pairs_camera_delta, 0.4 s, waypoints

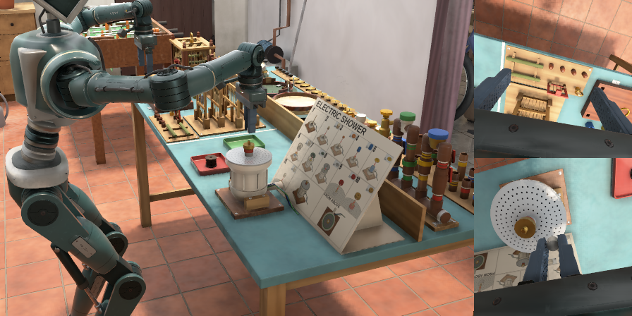R 37 -87 1614, 1 91 41, -36 -38 85, 15. L -334 -335 2085, 0 91 41, -39 -37 84, 110. Base. Camera 791, 0 -91 -41

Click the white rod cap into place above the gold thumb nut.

R: position x=-4 y=+18 z=-37 rotation rx=-0.1 ry=+0.0 rz=+0.1 grip=-15 | L: position x=+0 y=+0 z=+0 | base forward=+0 left=+0 turn_left=+0.0
